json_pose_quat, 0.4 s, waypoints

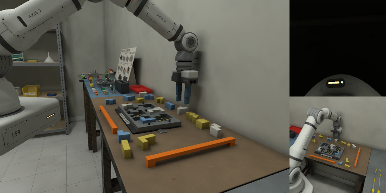R 673 230 57, 1 -1 -100, 50 -87 1, 43. Camera 583 -454 221, -9 97 -22, 99 10 2
{"arm": {"position": [0.673, 0.230, 0.057], "rotation": [0.004, 0.967, 0.256, 0.005], "gripper": 0.043}}

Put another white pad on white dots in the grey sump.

{"arm": {"position": [0.673, 0.230, 0.031], "rotation": [0.004, 0.965, 0.260, 0.004], "gripper": 0.028}}
